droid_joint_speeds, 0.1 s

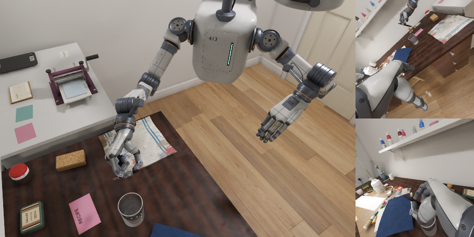R joints 49 18 -14 69 35 -46 50, 699 -152 242, 48 67 -56, 86 -48 16, 0, tips 17 35 106, 19 53 108, 6 45 63, -10 42 56, -22 42 51. L joints 31 59 -4 116 85 -92 -12, 398 240 236, 0 1 -100, -69 72 1, 96, tips 15 12 123, 21 -106 124, 4 -106 125, -13 -107 122, -28 -104 102. Torso joints 545. Camera 1009 53 826, -69 -17 -71, -25 97 1

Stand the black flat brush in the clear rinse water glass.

[0.14, -0.39, 0.22, -0.30, -0.78, 0.20, 0.79, 1.00, 0.000, 0.000, 0.000, 0.000, 0.000, 0.000, 0.000, 0.000, 0.000, 0.000, 0.000, 0.000, 0.000, 0.000, 0.000, -0.01, 0.00, 0.00, 0.00, 0.00, 0.00, 0.00, 0.00, 0.000, 0.000, 0.000, 0.000, 0.000, 0.000, 0.000, 0.000, 0.000, 0.000, 0.000, 0.000, 0.000, 0.000, 0.000, 0.000]
